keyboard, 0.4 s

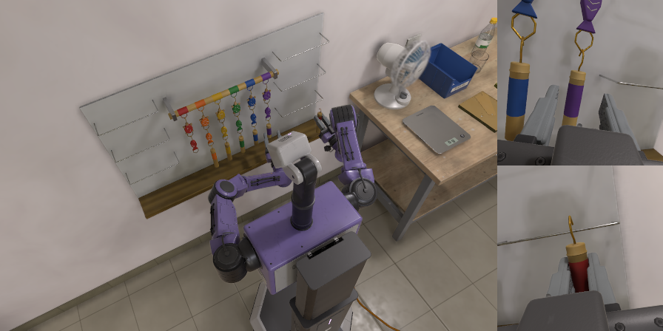R 221 1285 1190, -48 -26 84, 87 0 50, 21. L -4 1266 1079, -17 -26 95, 98 0 17, 51. Base. Camera 1445, -7 81 58, 100 9 0

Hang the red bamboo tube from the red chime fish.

R> a72 r6 s40 x5 L> a67 s48
